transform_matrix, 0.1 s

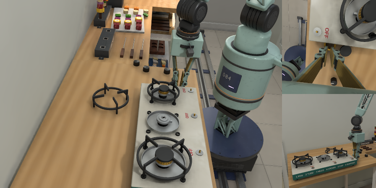R 590 30 34, 0 0 -100, 74 -67 0, 10. Base. Camera 1414 718 743, -54 -61 -59, -78 62 7
matrix: 0.669 0.743 0.001 0.590 0.743 -0.669 0.001 0.030 0.001 0.000 -1.000 0.034; gripper: 0.010
base: 0.000 0.000 0.000

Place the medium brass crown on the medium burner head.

matrix: 0.669 0.743 -0.004 0.579 0.743 -0.669 -0.001 0.026 -0.003 -0.002 -1.000 0.032
